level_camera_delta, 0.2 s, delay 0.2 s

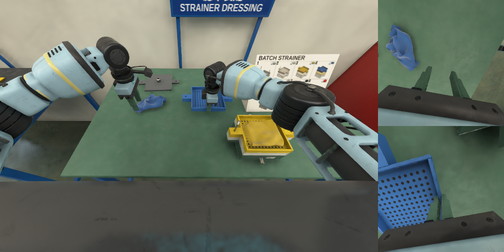R 106 498 473, 0 100 0, -1 0 -100, 6. L -226 388 399, 0 100 1, 1 1 -100, 45. Base. Head 0 54. Camera 573, 0 81 58, 100 0 0

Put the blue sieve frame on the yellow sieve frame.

R492435479501500500494 L500500500 B500500500 E500500
